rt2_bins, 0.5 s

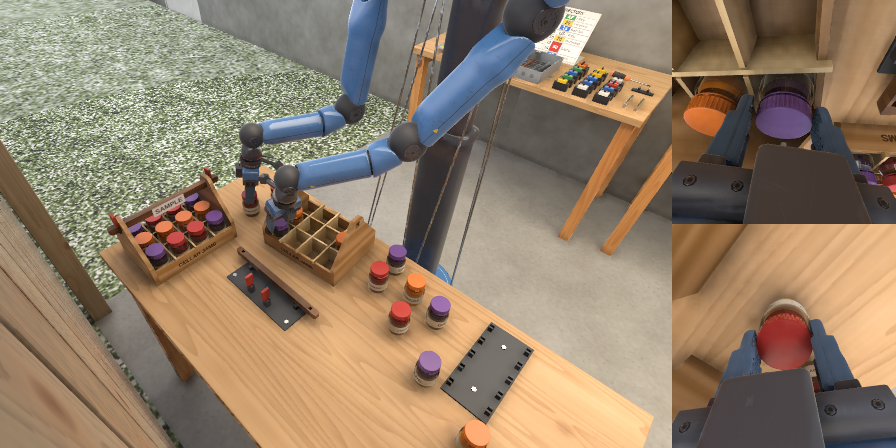R 446 -379 903, 14 -10 -99, -58 -82 0, 49. L 465 -198 911, -6 -33 -94, 99 -16 0, 57. Base. Camera 996 540 1759, -53 -50 -69, -69 72 1

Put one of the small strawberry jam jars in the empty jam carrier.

0 138 144 164 128 126 126 151 129 134 155 128 128 128 100 128 128 128
